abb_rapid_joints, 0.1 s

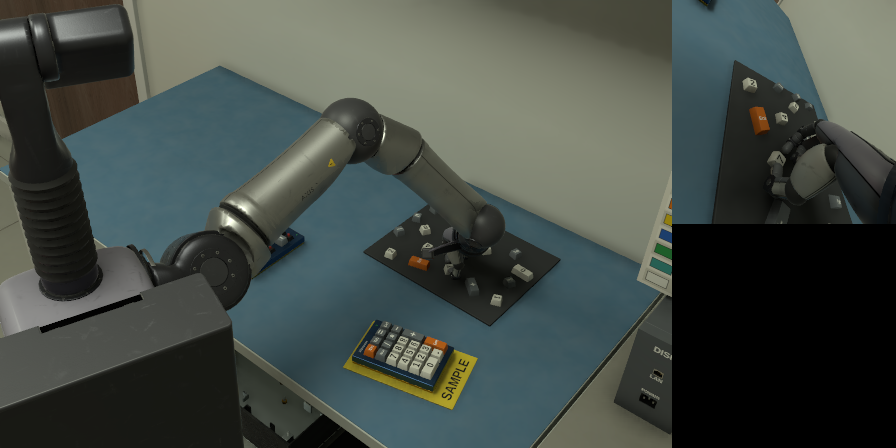R joints 141 59 -75 80 -93 54 57, 182 -647 809, 0 0 -100, 92 -38 0, 9, tips 15 24 90, 14 55 92, 6 37 62, -9 34 55. Torso joints 723. Base. Camera -682 65 1787, 68 -38 -62, -48 -88 1
MoveAbsJ [141.2,59.0,-74.7,80.4,-92.9,54.1,57.4], vmax, fine, tool0;
g_MoveTo 8.8;
Set_thumb [14.7,24.1,90.5];
Set_index [14.5,54.5,91.8];
Set_middle [5.6,36.5,62.2];
Set_ring [-8.6,34.0,55.5];
Set_torso [722.7];
Set_base [0.0,0.0,0.0];

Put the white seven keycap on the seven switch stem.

MoveAbsJ [141.2,58.9,-74.6,80.6,-92.6,53.7,56.9], vmax, fine, tool0;
g_MoveTo 5.8;
Set_thumb [14.7,27.1,90.5];
Set_index [15.5,50.5,91.8];
Set_middle [5.6,36.6,62.3];
Set_ring [-8.6,33.8,54.9];
